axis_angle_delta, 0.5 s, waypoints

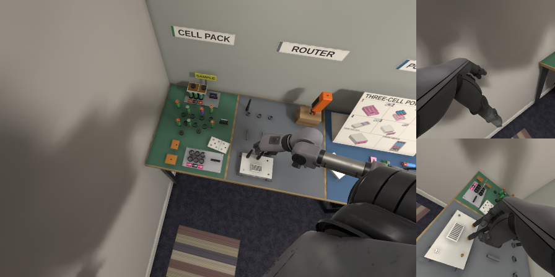R 237 -384 129, 0 -1 -100, 85 53 0, 14, tips 15 33 124, 22 62 125, 5 61 125, -11 40 66, -27 38 59. L 196 292 269, 22 -20 -96, -89 -45 -11, 96, tips 15 12 123, 26 -105 124, 5 -106 125, -16 -106 122, -40 -102 103. Base. Camera 202 -37 960, 27 -24 -93, -66 -75 0

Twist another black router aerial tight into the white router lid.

right position: 0.0 0.0 0.1; rotation: 0.01 0.01 1.00 58.6; gripper: 1.4; thumb: 0.0 -0.1 0.0; index: 0.0 -0.1 0.0; middle: 0.0 0.1 0.0; ring: 0.0 0.0 0.0; little: 0.0 0.0 0.0
left position: 0.0 0.0 0.0; rotation: 0.95 -0.10 0.31 0.1
base: 0.0 0.0 0.0
